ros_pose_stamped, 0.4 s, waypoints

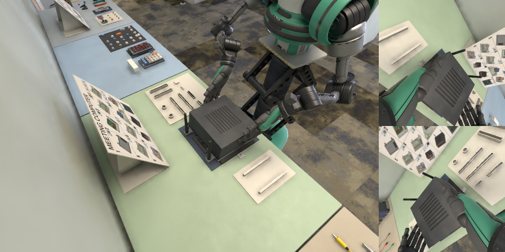R 444 189 141, 6 94 -34, 67 -30 -68, 29, tips 56 104 74, 28 143 98, 5 153 103, -17 144 98, -39 123 85. L 424 293 133, 48 -83 -29, -48 -52 70, 27, tips 55 -104 74, 27 -141 99, 5 -151 104, -17 -143 100, -40 -122 85. Base. Camera 766 680 703, -19 -59 -79, -93 37 -5
right_pose: {position: {x: 0.4441, y: 0.1887, z: 0.1410}, orientation: {x: -0.771, y: -0.279, z: -0.231, w: 0.524}}
right_gripper: {position: 0.0289}
right_thumb: {thumb_x: 0.0558, thumb_y: 0.1039, thumb_z: 0.0743}
right_index: {index_x: 0.0277, index_y: 0.1431, index_z: 0.0977}
right_middle: {middle_x: 0.0053, middle_y: 0.1527, middle_z: 0.1026}
right_ring: {ring_x: -0.0168, ring_y: 0.1439, ring_z: 0.0985}
right_little: {little_x: -0.0394, little_y: 0.1226, little_z: 0.0853}
left_pose: {position: {x: 0.4244, y: 0.2926, z: 0.1334}, orientation: {x: 0.798, y: -0.089, z: 0.352, w: 0.481}}
left_gripper: {position: 0.0273}
left_thumb: {thumb_x: 0.0553, thumb_y: -0.1040, thumb_z: 0.0743}
left_index: {index_x: 0.0266, index_y: -0.1415, index_z: 0.0990}
left_middle: {middle_x: 0.0053, middle_y: -0.1511, middle_z: 0.1043}
left_ring: {ring_x: -0.0166, ring_y: -0.1425, ring_z: 0.0995}
left_little: {little_x: -0.0400, little_y: -0.1225, little_z: 0.0847}
base: {forward: 0.0000, left: 0.0000, turn_left: 0.000}

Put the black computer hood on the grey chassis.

right_pose: {position: {x: 0.4455, y: 0.1925, z: 0.1367}, orientation: {x: -0.756, y: -0.268, z: -0.212, w: 0.558}}
right_gripper: {position: 0.0139}
right_thumb: {thumb_x: 0.0556, thumb_y: 0.1042, thumb_z: 0.0740}
right_index: {index_x: 0.0257, index_y: 0.1405, index_z: 0.1002}
right_middle: {middle_x: 0.0052, middle_y: 0.1419, middle_z: 0.1124}
right_ring: {ring_x: -0.0178, ring_y: 0.1406, ring_z: 0.1018}
right_little: {little_x: -0.0401, little_y: 0.1222, little_z: 0.0858}
left_pose: {position: {x: 0.4297, y: 0.2823, z: 0.1313}, orientation: {x: 0.803, y: -0.089, z: 0.333, w: 0.486}}
left_gripper: {position: 0.0134}
left_thumb: {thumb_x: 0.0553, thumb_y: -0.1043, thumb_z: 0.0744}
left_index: {index_x: 0.0247, index_y: -0.1404, index_z: 0.1000}
left_middle: {middle_x: 0.0043, middle_y: -0.1447, middle_z: 0.1108}
left_ring: {ring_x: -0.0173, ring_y: -0.1397, ring_z: 0.1022}
left_little: {little_x: -0.0401, little_y: -0.1230, little_z: 0.0841}
base: {forward: -0.0001, left: 0.0000, turn_left: 0.000}
